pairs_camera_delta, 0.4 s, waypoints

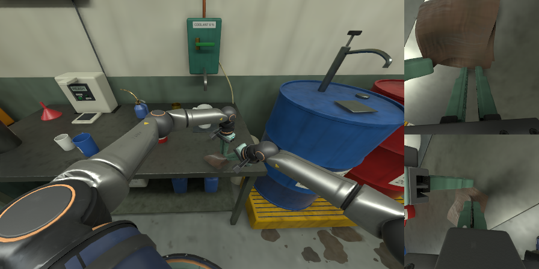R 124 107 630, -34 23 91, 54 84 -1, 2. L 111 94 704, 1 78 63, -67 -46 58, 12. Camera 1394, 0 -77 -64

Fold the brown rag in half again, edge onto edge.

R: position x=-2 y=-2 z=-1 rotation rx=+3.8 ry=-2.7 rz=+3.2 grip=+1 | L: position x=+0 y=+3 z=+2 rotation rx=-0.2 ry=+0.1 rz=-0.1
